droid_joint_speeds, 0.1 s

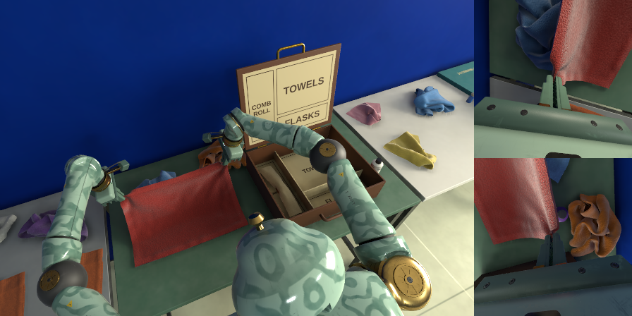R joints 117 10 -110 53 -88 82 -76, 679 -66 165, 17 21 -96, 99 -1 17, 3. L joints 104 37 -82 56 124 -104 -39, 678 315 162, 17 -14 -98, -99 -1 -17, 4. Torso joints 237. Base. Camera 48 104 924, 62 -21 -75, -37 -93 -5

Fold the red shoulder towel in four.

[0.01, 0.00, -0.01, 0.02, -0.02, -0.02, 0.01, 0.97, 0.00, 0.00, 0.00, 0.01, 0.00, 0.00, 0.00, 1.00, 0.000, 0.000, 0.000, 0.00]
